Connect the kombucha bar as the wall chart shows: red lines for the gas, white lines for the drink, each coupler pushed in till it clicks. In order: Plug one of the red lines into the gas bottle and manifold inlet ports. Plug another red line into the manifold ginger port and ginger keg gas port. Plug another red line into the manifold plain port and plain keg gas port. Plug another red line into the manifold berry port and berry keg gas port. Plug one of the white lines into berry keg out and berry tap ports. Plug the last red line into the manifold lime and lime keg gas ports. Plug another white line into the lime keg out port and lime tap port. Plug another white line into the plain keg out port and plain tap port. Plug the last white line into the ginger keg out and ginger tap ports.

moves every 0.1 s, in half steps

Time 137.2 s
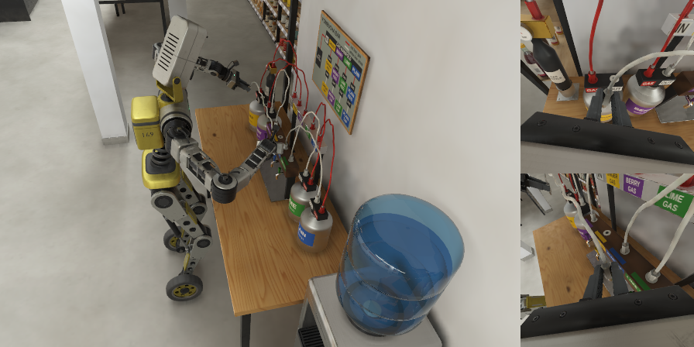C541 R522756597520555581598496479016e474722491 L494756724584553508503512401016e378711727

R521462532527510498500 L526462512485478478500
R517468535525512498500 L524466510487480478500
R511480540517514498500 L521476505492484484500
R504490544511516498500 L518486502494488488500
R497494547509516498500 L515492499496488491500
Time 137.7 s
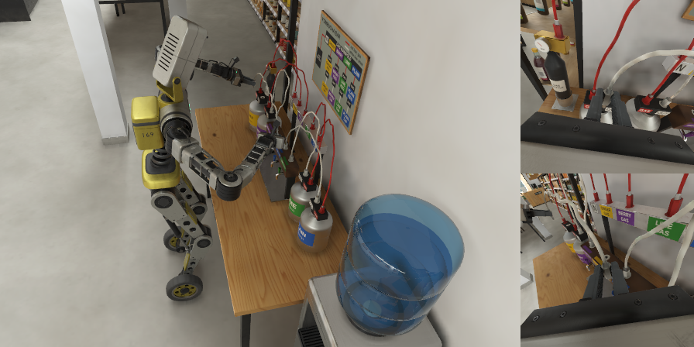C541 R526750608532540586594499466016e478723495 L500749726590540518519501402016e380714728

R493500548507516497500e522532528 L513498497497490495500
R493504548507518497500e519562533 L511500496501492496500
R495504548507520497500e517576541 L511502496501494496500
R496504551505520497500e517576549 L514502495501494496500
R505508559505526497500e520580571 L521504490501488496500
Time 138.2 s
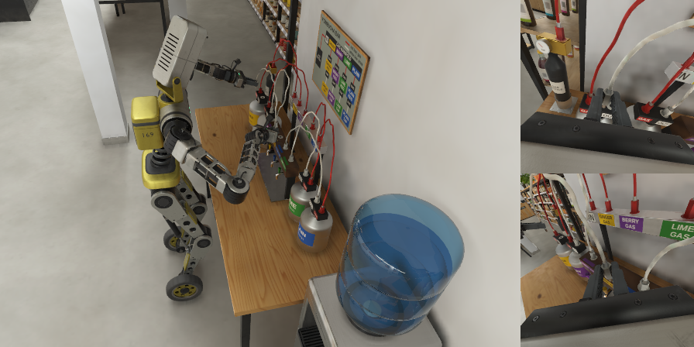C541 R524751622547535581587499450016e483738506 L504749725590536525527501404016e385716730

R516510565507534496500e520584589 L529504488501484494500
R530508554507534496500 L534506485502482492500
R538506538505528495500 L532506487504482491500
R534506520505520497500 L526504487504486493500
R527506508502512499500 L518502492501490496500
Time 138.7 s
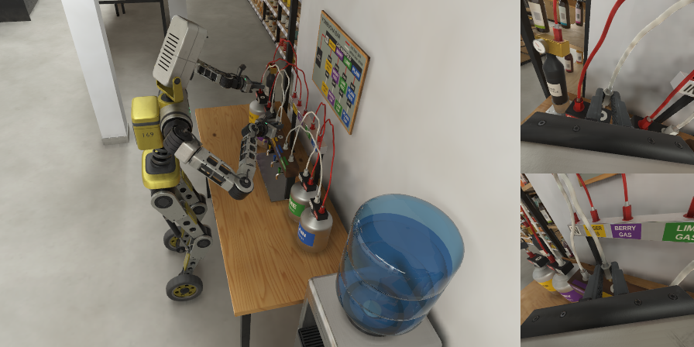C541 R532753633567529568571500430016e487754526 L512751721587530539541500409016e400720731

R514502503 L509500496500494498500
hold
hold
R500500500
hold
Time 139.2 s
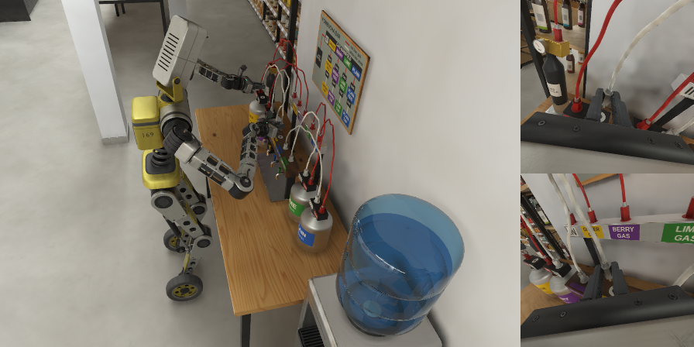C541 R533753634568529568571500429016e487754527 L513751721587529540542500409016e402721731

hold
hold
R500506500 L500506500
R500516500 L500514500500500498500
R500528500502502499500 L500526500
R500534500 L500534500
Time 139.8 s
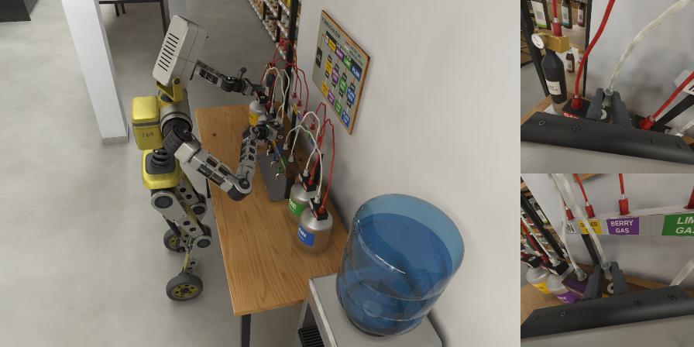C541 R533757634568529567570500429016e486756527 L513754721587529540542500409016e403722731

R498534500 L500534500
R499530498 L500530500500500498500
R500524500 L500526500
R500520500 L500520500
R500514500 L498512500
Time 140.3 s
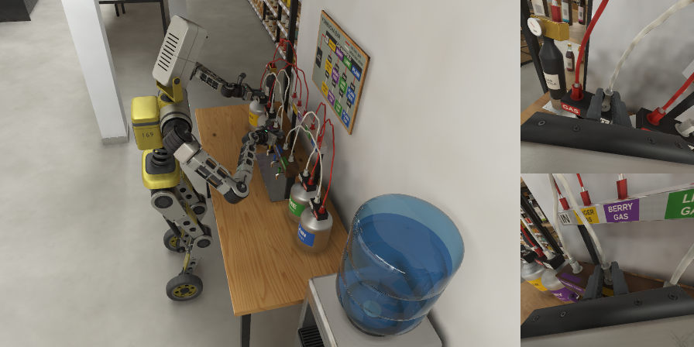C541 R533764634568527567570500429016e482760527 L513761721587527541542500409016e404724731

L500510500
R500508500
L500508500
R502508500
hold
L500508500497500503500
R502516500497500503500 L500516500
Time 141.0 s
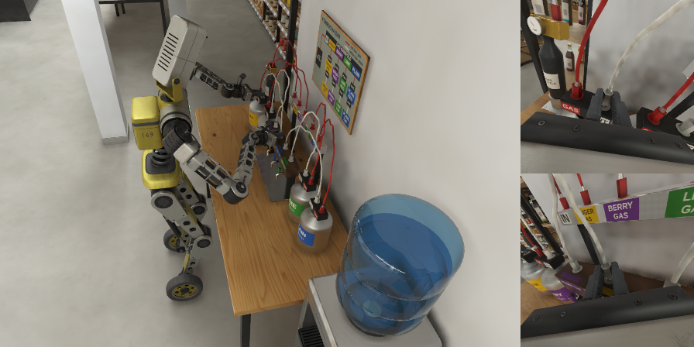C541 R533764634568527568570500429016e482761527 L513762721587527541542500409016e404724731

R502524500497500505500e502496499 L500524500497500505500
R502532500495500505500 L500532500496500507500
R502542500494500507500 L502542500496500509500
R502546500 L502544500
R502538500 L502538500
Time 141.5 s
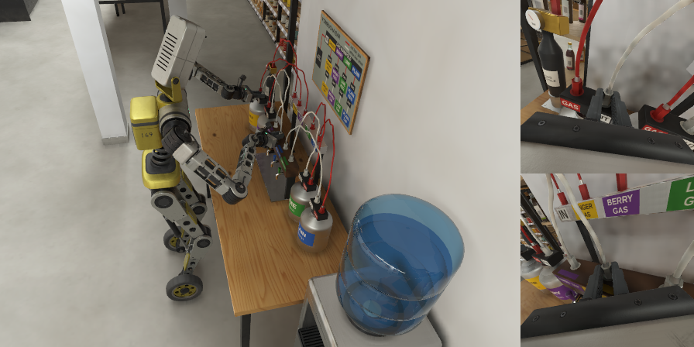C541 R533767634568527568571500429016e481761527 L513764721587527541543500410016e406725731

R502530500 L500530500
R502520500494500507500 L500518500496502507500
R502508500497500503500 L500508500497502503500
R500498498 L500498500500500502500
R500496498500502502500 L500496498500500502500
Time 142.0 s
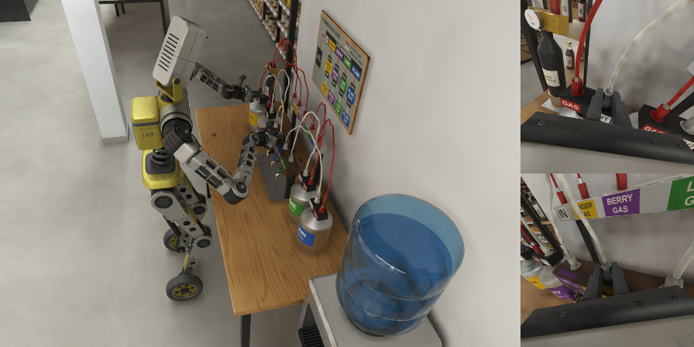C541 R533767634568529568571501429016e482761526 L513764721587528541542500409016e405725731

hold
hold
hold
R500496500500500498524 L498496500500500500524
hold
hold
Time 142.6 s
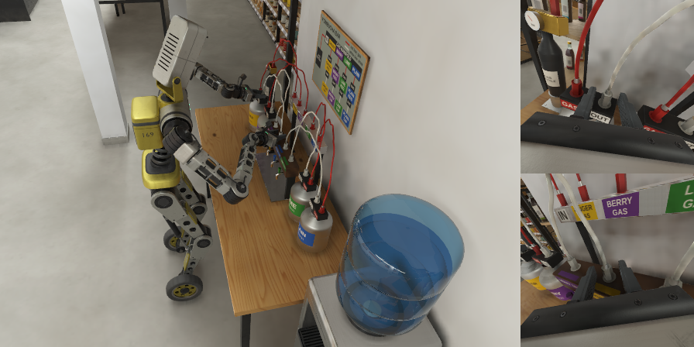C541 R533766633568528567570500429040e482761526 L513763721587529540542500409040e405725731

hold
L500502500
R495500495 L495500497
R490498489 L489498495
R482496481 L476494490
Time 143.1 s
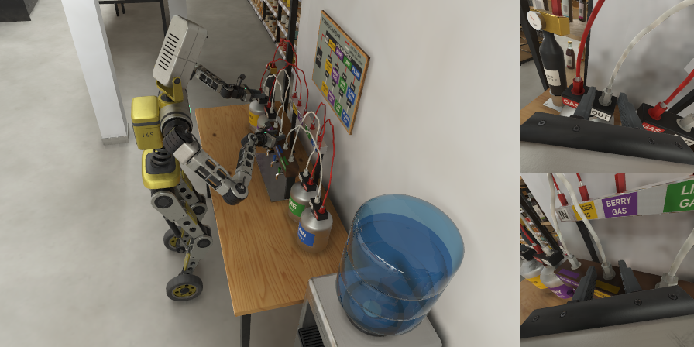C541 R532766632568528567570500429040e481761525 L511763720587529540542500409040e404725731

R471492475 L465492484
R460490468500500502500e488494464 L457490482
R452488468e486494464 L451488480
R443490472e482500471 L451490482
R439490480 L454490487
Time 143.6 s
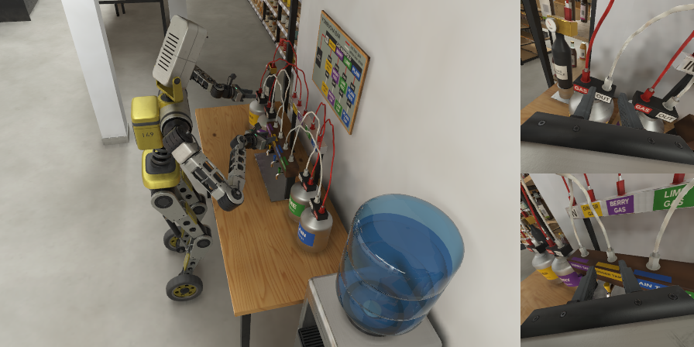C541 R519763624568529567570501429040e477761517 L498760715587529540542500409040e395721731

R442490484 L461490491
R447492488 L467492492
R461496491 L477496495
R474498496 L484498496
R488498499
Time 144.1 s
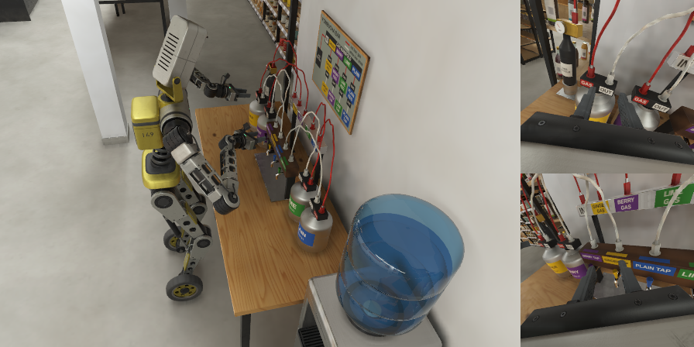C541 R508761621568529567570501429040e473763514 L491759714587529540542500409040e388717730

L498500500
hold
hold
hold
hold
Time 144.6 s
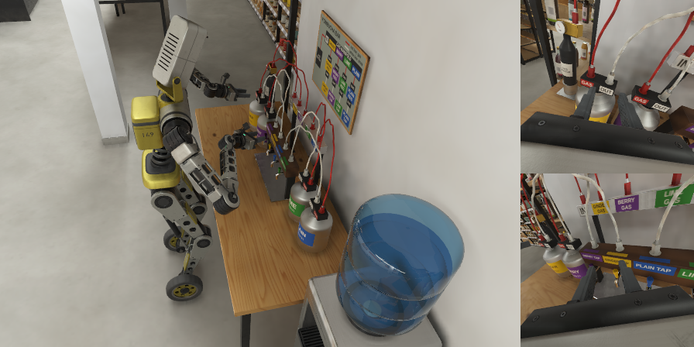C541 R508761621568529567570501429040e473763514 L491759714587529540542500409040e388717730

hold
hold
hold
hold
hold
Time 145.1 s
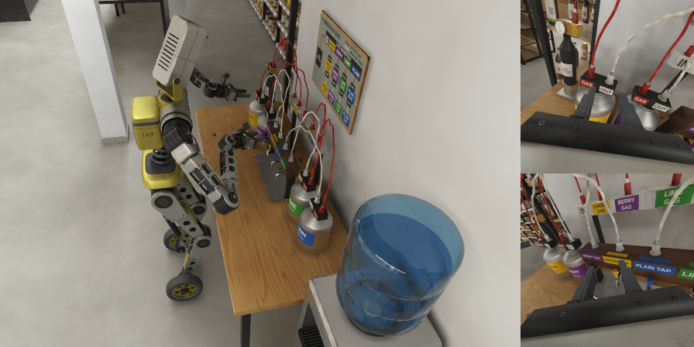C541 R508761621568529567570501429040e473763514 L491759714587529540542500409040e388717730

done
